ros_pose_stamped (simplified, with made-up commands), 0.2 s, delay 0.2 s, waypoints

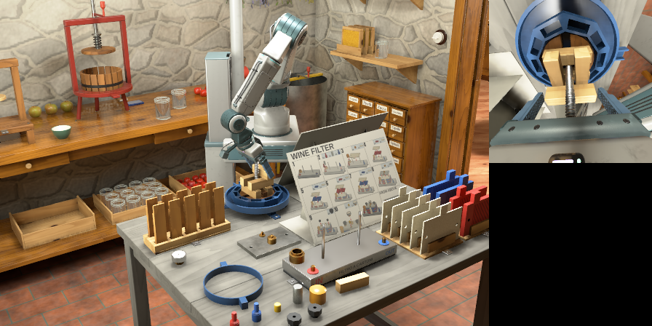R 16 -324 129, 39 26 -88, -56 83 0, 106. Base. Camera 24 -2160 882, -3 93 -37, 100 3 -2
pose: {position: {x: 0.0160, y: -0.3239, z: 0.1292}, orientation: {x: -0.285, y: 0.927, z: 0.071, w: 0.234}}
gripper: {position: 0.1060}
base: {forward: 0.0000, left: 0.0000, turn_left: 0.000}

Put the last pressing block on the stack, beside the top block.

pose: {position: {x: 0.0156, y: -0.3240, z: 0.1428}, orientation: {x: -0.284, y: 0.927, z: 0.069, w: 0.234}}
base: {forward: 0.0000, left: 0.0000, turn_left: -0.001}
